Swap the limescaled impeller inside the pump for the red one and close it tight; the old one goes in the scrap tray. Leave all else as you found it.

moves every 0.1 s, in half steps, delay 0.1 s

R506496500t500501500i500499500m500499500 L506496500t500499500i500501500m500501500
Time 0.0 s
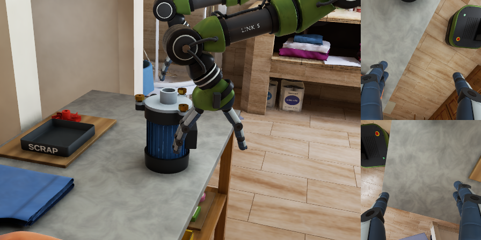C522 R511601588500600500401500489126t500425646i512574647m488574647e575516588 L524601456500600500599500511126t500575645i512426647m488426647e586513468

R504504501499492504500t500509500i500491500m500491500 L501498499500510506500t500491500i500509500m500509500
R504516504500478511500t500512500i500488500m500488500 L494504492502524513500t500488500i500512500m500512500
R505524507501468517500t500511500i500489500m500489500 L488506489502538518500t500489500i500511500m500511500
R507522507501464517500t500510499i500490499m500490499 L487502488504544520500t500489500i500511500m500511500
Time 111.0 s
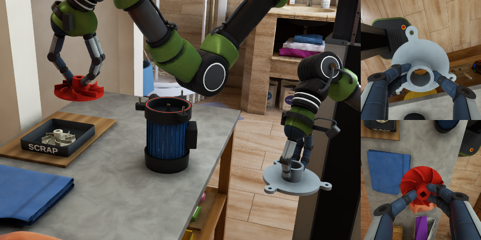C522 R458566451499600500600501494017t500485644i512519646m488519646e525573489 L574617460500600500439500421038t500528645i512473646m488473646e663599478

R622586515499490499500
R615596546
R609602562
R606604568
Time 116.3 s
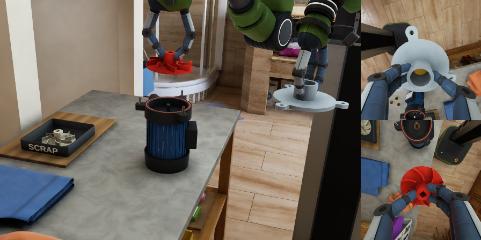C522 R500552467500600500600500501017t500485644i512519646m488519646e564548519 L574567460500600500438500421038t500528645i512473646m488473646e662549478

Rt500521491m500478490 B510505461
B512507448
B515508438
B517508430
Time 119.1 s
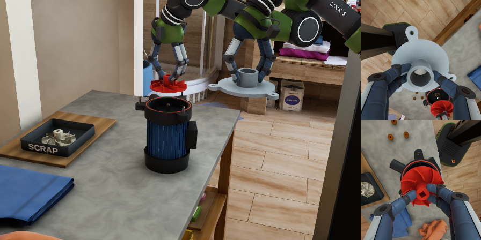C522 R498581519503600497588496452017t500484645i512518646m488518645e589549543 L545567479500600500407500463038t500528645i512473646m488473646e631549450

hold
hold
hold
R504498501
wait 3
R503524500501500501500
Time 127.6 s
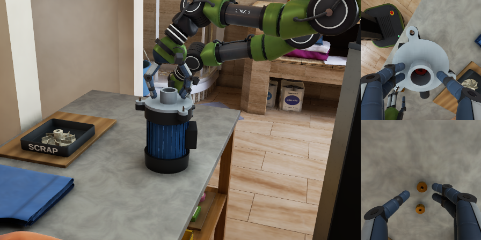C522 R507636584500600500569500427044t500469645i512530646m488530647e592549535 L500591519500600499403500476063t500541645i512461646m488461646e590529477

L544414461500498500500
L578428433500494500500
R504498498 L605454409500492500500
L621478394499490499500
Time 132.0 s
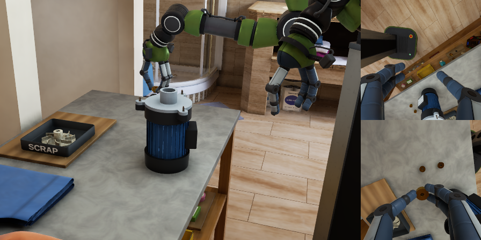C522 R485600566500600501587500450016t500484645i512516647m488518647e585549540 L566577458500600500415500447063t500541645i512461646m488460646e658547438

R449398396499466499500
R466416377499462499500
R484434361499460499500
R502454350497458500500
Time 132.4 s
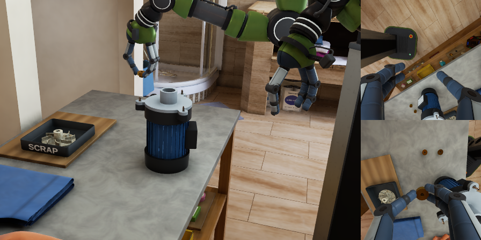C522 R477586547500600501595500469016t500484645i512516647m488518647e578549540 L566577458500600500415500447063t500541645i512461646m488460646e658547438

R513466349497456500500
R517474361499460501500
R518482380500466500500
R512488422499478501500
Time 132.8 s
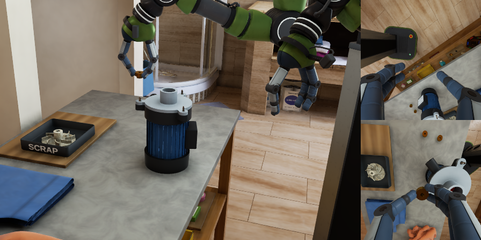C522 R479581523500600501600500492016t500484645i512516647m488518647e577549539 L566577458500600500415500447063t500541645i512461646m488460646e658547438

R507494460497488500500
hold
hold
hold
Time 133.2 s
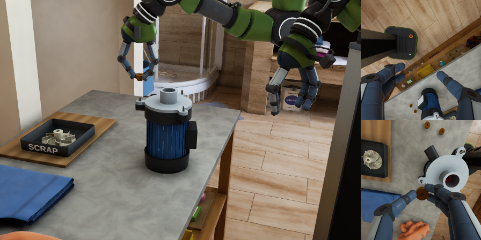C522 R479580518500600500600500497016t500484645i512516647m488518647e577549539 L566577458500600500415500447063t500541645i512461646m488460646e658547438

hold
hold
R501520501
R501542501
R503560503
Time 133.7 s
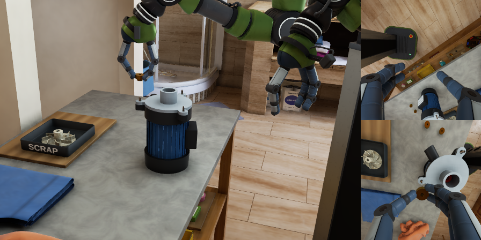C522 R479582518500600500600500497016t500484645i512516647m488518647e578549539 L566577458500600500415500447063t500541645i512461646m488460646e658547438

R503560503
R503548503500500500500
R501534501
R503522500
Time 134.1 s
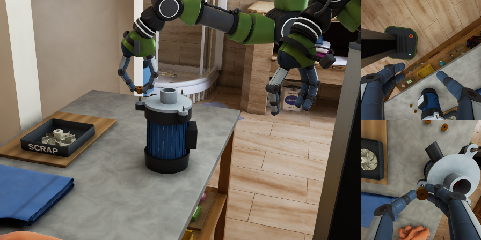C522 R479591518500600500600500497016t500484645i512516647m488518647e579549539 L566577458500600500415500447063t500541645i512461646m488460646e658547438

R503518500500506500500
R503512500500534500500
R503506503500568500500
R503500503500592500500
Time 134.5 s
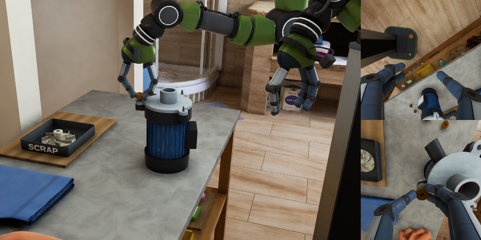C522 R479594518501600500599499488016t500484645i512516647m488517647e579549539 L566577458500600500415500447063t500541645i512461646m488460646e658547438

R503500503501602501500
R503498503501604501500
R503500503501606501500
R503498503500606500500
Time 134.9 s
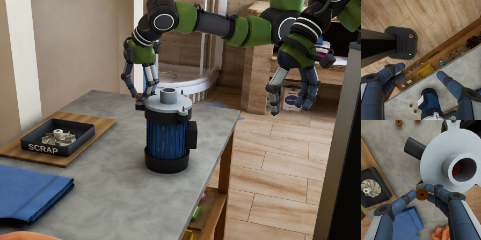C522 R480594519500600499576499435016t500484645i512515647m488517647e573549536 L566577458500600500415500447063t500541645i512461646m488460646e658547438

R503498503500600500500
R503498503501572499500
hold
hold
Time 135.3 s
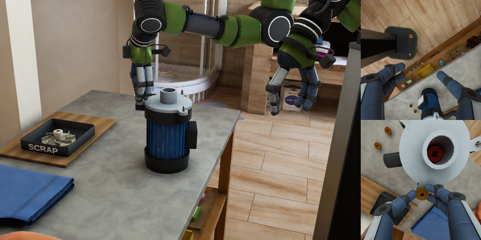C522 R480594519500600499534499406016t500484645i512515647m488517647e566548534 L566577458500600500415500447063t500541645i512461646m488460646e658547438

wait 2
R501500501t500509497i500493497m500490496
Rt500503499i500498499m500496499
Rt500499500i500501500m500501500
Rt500498500i500502500m500502500
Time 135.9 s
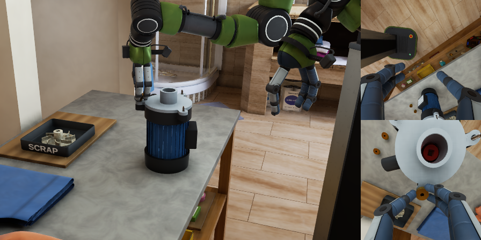C522 R480594519501600500532499405019t500482646i512517647m488519647e565548533 L566577458500600500415500447063t500541645i512461646m488460646e658547438

Rt500497500i500503500m500503500
Rt500496500i500504500m500504500
Rt500490500i500511500m500510499
R501498501i500509500m500507499
hold
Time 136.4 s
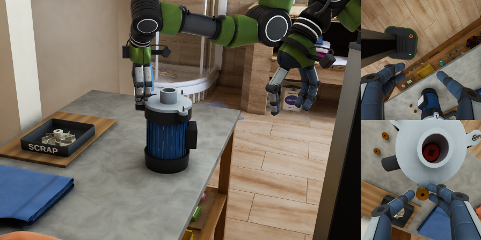C522 R480594519501600500532500405032t500475646i512524647m488526647e565548533 L566577458500600500415500447063t500541645i512461646m488460646e658547438

Ri500502500m500501500
R503498497
R507492487
R512488475500502500500
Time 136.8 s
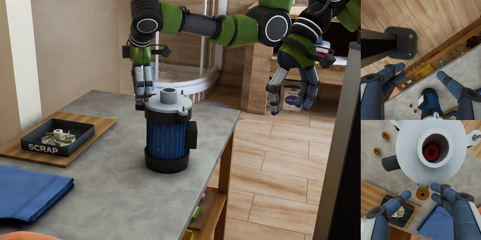C522 R480594519501600500532500405039t500471646i512528647m488528647e565548533 L566577458500600500415500447063t500541645i512461646m488460646e658547438

R520488478
R528492485
R531496490
R532498486
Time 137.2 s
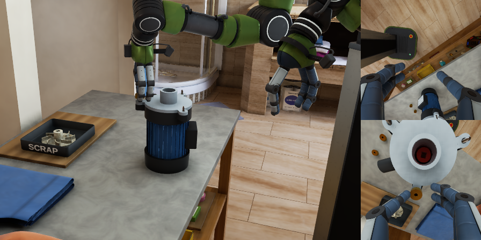C522 R483593516500600500531500405042t500469646i512528647m488528647e567548533 L566577458500600500415500447063t500541645i512461646m488460646e658547438

R525498479
R517500472t500504499
R507500469
R497500468
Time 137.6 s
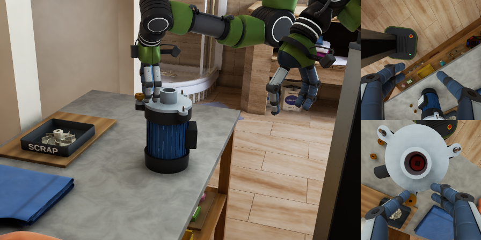C522 R487593513500600500531500405042t500469646i512528647m488528647e568548533 L566577458500600500415500447063t500541645i512461646m488460646e658547438

R486500471t500504500
R475500474
R465500482
R464500492
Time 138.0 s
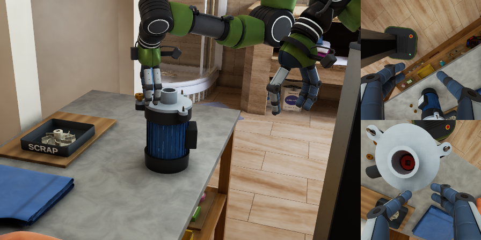C522 R485593508501600500530500405036t500475645i512528647m488528647e565547531 L567577458500600500415500447063t500541645i512461646m488460646e658547438

R468500506t500498500
R474498514t500497500
R481498523t500495501
R489498530t500494501
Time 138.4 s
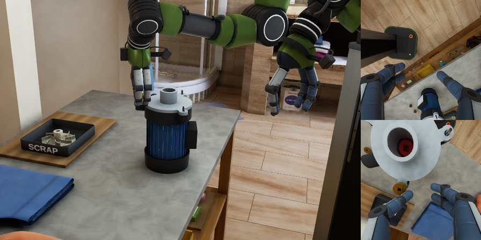C522 R479593508501600500531499405034t500476644i512528647m488528647e561546530 L566577458500600500415500447063t500541645i512461646m488460646e658547438

R497498536t500493501
R507498536t500491502
R520502535t500490502
R527502530t500491502
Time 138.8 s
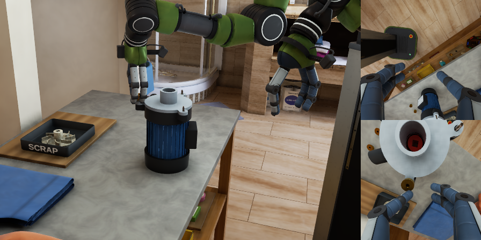C522 R478592512500600499531499405038t500473645i512528647m488528647e563547531 L566577458500600500415500447063t500541645i512461646m488460646e658547438

R533504520
R534502507
R531498496t500503499
R529500486t500505499
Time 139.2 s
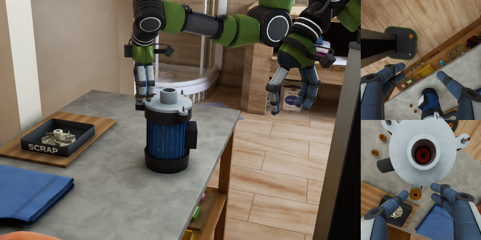C522 R483593516500600500531499405045t500466647i512528647m488528647e567548533 L566577458500600500415500447063t500541645i512461646m488460646e658547438

R522498479
R516500474t500504499
R509500470t500505499
R500500467t500506499
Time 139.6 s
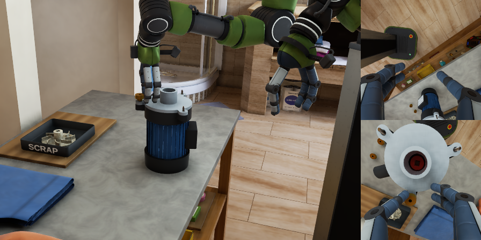C522 R486593513501600500531500405044t500467646i512528647m488528647e568548533 L566577458500600500415500447063t500541645i512461646m488460646e658547438

R487498469t500506499
R476498473t500505500
R465498482
R463498493
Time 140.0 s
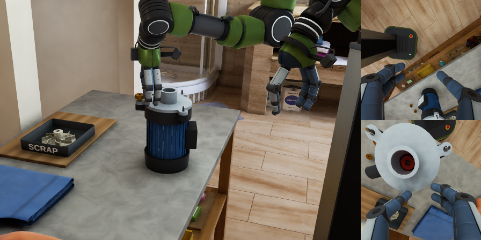C522 R485593508501600500530500405036t500474645i512528647m488528647e565547531 L566577458500600500415500447063t500541645i512461646m488460646e658547438

R468500506t500498500
R475498515t500497500
R484498523t500495501
R489498530t500493501
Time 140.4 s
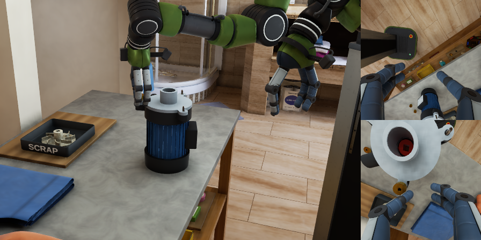C522 R479593508501600500531499405034t500477644i512528647m488528647e561546530 L566577458500600500415500447063t500541645i512461646m488460646e658547438

R497498536t500491501
R507498536t500490501
R520500535t500490502
R525502529
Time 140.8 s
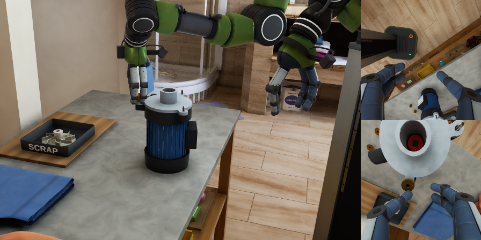C522 R478593513500600499531499405040t500471645i512528647m488528647e563547531 L566577458500600500415500447063t500541645i512461646m488460646e658547438

R522502517
Rt500501500
Rt500504499
Rt500505499
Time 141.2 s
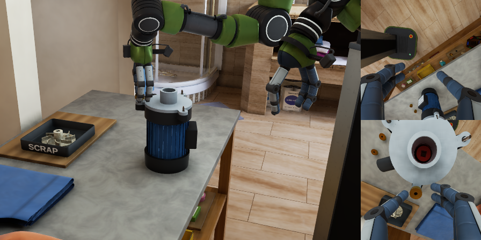C522 R481593516501600500531499405044t500467646i512528647m488528647e565547533 L566577458500600500415500447063t500541645i512461646m488460646e658547438

hold
hold
R513498501t500503500
R525498499
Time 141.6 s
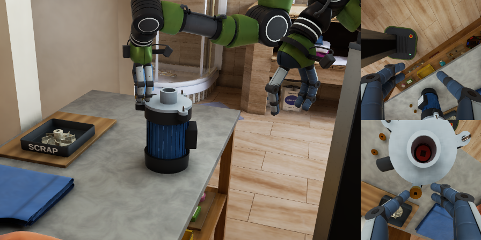C522 R481593516501600500531500405041t500469646i512528647m488528647e565547533 L566577458500600500415500447063t500541645i512461646m488460646e658547438

R531498493t500503500
R532500486t500504499
R526500478
R517500472t500505499
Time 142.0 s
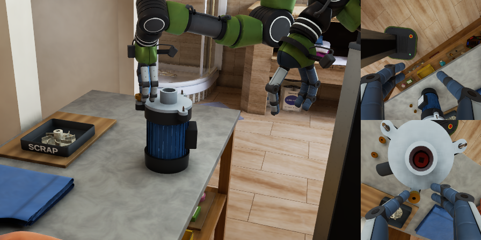C522 R485593515501600500531500405042t500469646i512528647m488528647e568548533 L566577458500600500415500447063t500541645i512461646m488460646e658547438

R507500469
R499500466t500506499
R487500469
R476498473
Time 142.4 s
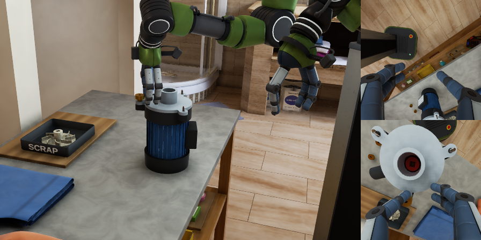C522 R487593510501600500530500405039t500472645i512528647m488528647e567548532 L566577458500600500415500447063t500541645i512461646m488460646e658547438

R470498483499498501500
R467498494t500499500
R471500506t500497501
R477498514t500496501
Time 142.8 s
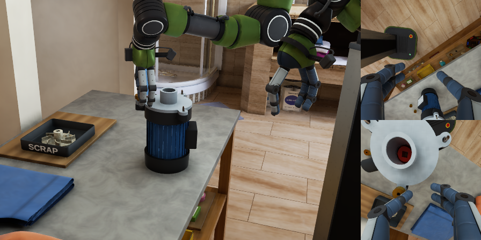C522 R482593507501600500531500405035t500476645i512528647m488528647e563547530 L566577458500600500415500447063t500541645i512461646m488460646e658547438

R483498522t500494501
R487500529t500492501
R494500536t500491502
R506500538t500490502
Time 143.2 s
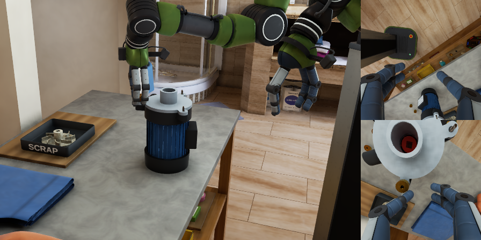C522 R478593509500600499531499405035t500476644i512528647m488528647e561546530 L566577458500600500415500447063t500541645i512461646m488460646e658547438

R520500535t500490502
R528502529
R533500517
R533500506t500501500
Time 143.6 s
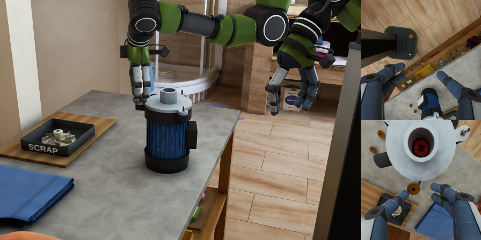C522 R480593515500600499531499405045t500466646i512528647m488528647e565547533 L566577458500600500415500447063t500541645i512461646m488460646e658547438

R531498496t500504499
R528500487t500505499
R523500481
R517500475t500504499
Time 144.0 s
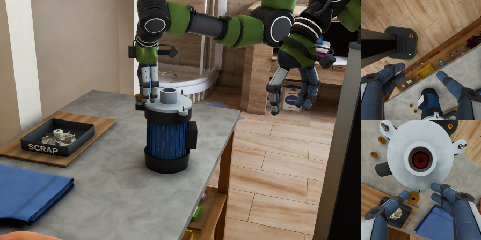C522 R485593514500600500531500405043t500468646i512528647m488528647e569548534 L566577458500600500415500447063t500541645i512461646m488460646e658547438

R509500470t500505499
R500500467t500506499
R487498469t500506499
R476498473
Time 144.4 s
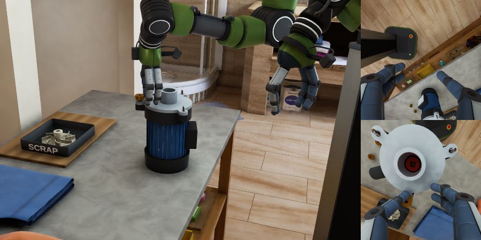C522 R487593510501600500530500405041t500470645i512528647m488528647e568548532 L566577458500600500415500447063t500541645i512461646m488460646e658547438

R467498480t500503500
R464498492
R469500504t500498501
R475498515t500497501
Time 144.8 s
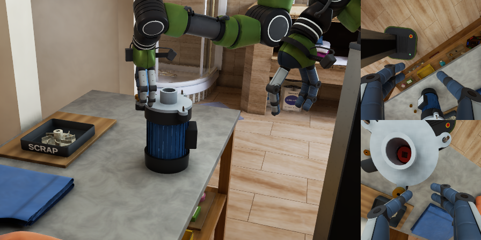C522 R482593507501600500531500405036t500475645i512528647m488528647e563547530 L566577458500600500415500447063t500541645i512461646m488460646e658547438

R481498523
R489498530t500493501
R496498534t500492501
R507498536t500490501
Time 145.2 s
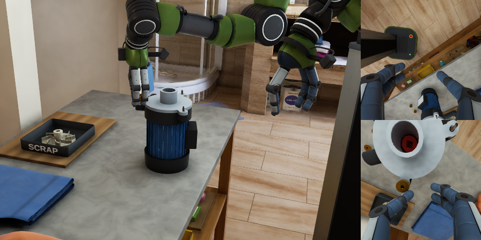C522 R478593510500600499531499405034t500477645i512528647m488528647e561546530 L566577458500600500415500447063t500541645i512461646m488460646e658547438

R520502535t500490501
R527502530t500491501
R522502517
Rt500499501
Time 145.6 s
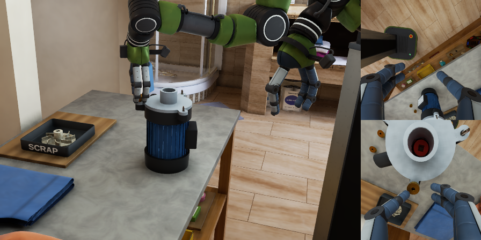C522 R480593515500600500531499405044t500466646i512528647m488528647e565547533 L566577458500600500415500447063t500541645i512461646m488460646e658547438

Rt500504500
Rt500505500
hold
Rt500503499
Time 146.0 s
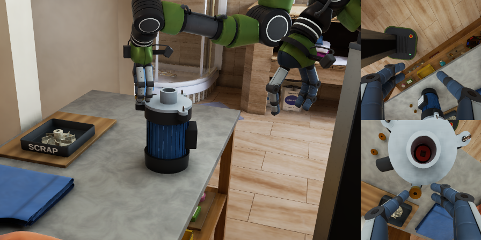C522 R481593515500600500531500405042t500468646i512528647m488528647e565547533 L566577458500600500415500447063t500541645i512461646m488460646e658547438

R510498501t500503499
R520500502t500503499
R527500497t500503499
R531500490t500504500
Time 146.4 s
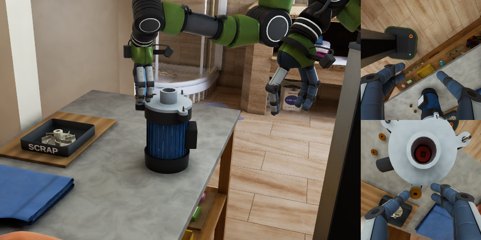C522 R482593516500600500531500405042t500469646i512528647m488528647e567548533 L566577458500600500415500447063t500541645i512461646m488460646e658547438

R529500483
R523500475
R514500470t500505499
R504500466t500506499
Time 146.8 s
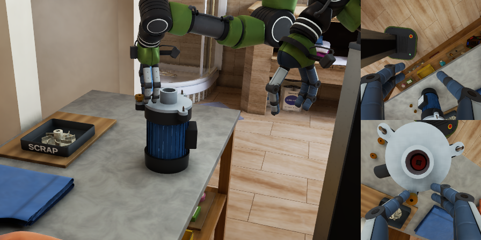C522 R486593513500600500531500405042t500469646i512528647m488528647e569548533 L566577458500600500415500447063t500541645i512461646m488460646e658547438

R493500466
R480500471
R474500478
R468500490t500499500
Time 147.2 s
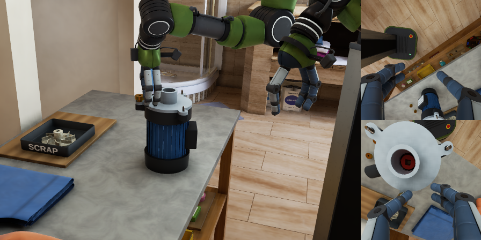C522 R485594508500600500531500405036t500475645i512528647m488528647e565547531 L566577458500600500415500447063t500541645i512461646m488460646e658547438

R472500501t500497500
R474498511t500496501
R480498519t500495501
R483498525t500493501
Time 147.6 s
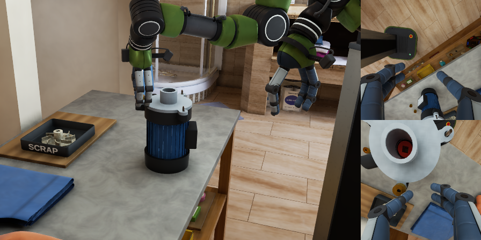C522 R480594507501600500531499405034t500477644i512528647m488528647e562547530 L566577458500600500415500447063t500541645i512461646m488460646e658547438

R488492527t500491502
R492478523t500490502
R504474531t500490502
R515484552t500492501
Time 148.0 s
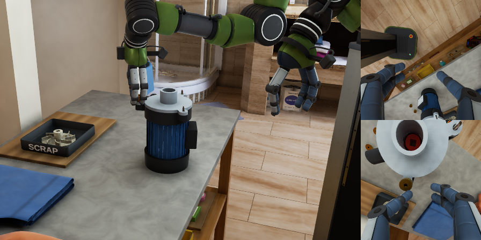C522 R478592511500600499531499405040t500471646i512528647m488528647e561546530 L566577458500600500415500447063t500541645i512461646m488460646e658547438

R518504557500482500500t500501500
R513524539500448500500t500504499
R506532517500416500500
R503522503501398501500
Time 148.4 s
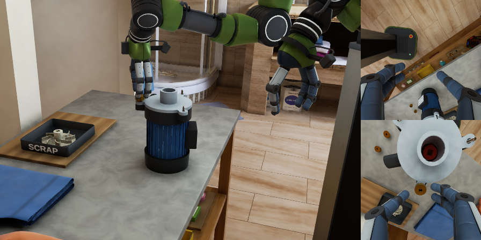C522 R480593519501600499546499411041t500469646i512528647m488528647e568548535 L566577458500600500415500447063t500541645i512461646m488460646e658547438

R500510500500394503500
R500500500500392503500
R501498499499392501500
R501498499499392501500
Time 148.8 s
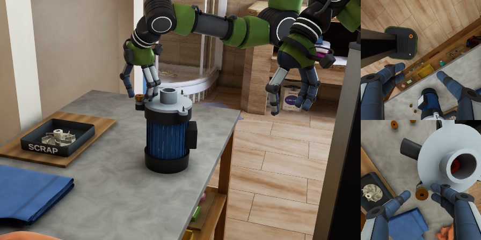C522 R480595519501600500589499454040t500471645i512528647m488528647e577549538 L566577458500600500415500447063t500541645i512461646m488460646e658547438

R501498499500412503500
R500498500500444503500
hold
hold
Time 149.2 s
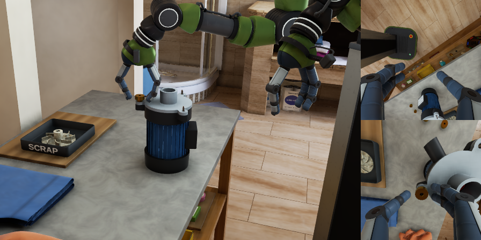C522 R479595518501600501600499499040t500471645i512528647m488528647e580549539 L566577458500600500415500447063t500541645i512461646m488460646e658547438

hold
hold
Rt500504500i500496500m500496500
Rt500505500i500495500m500495500
Rt500505500i500495500m500495500
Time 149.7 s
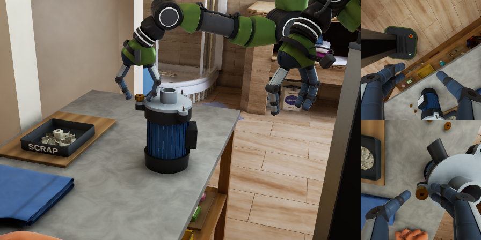C522 R479595518500600501600500500037t500473645i512526647m488526647e580549539 L566577458500600500415500447063t500541645i512461646m488460646e658547438

Rt500505500i500495500m500495500
Rt500505500i500495500m500495500
Rt500505500i500495500m500495500
Rt500505500i500495500m500495500
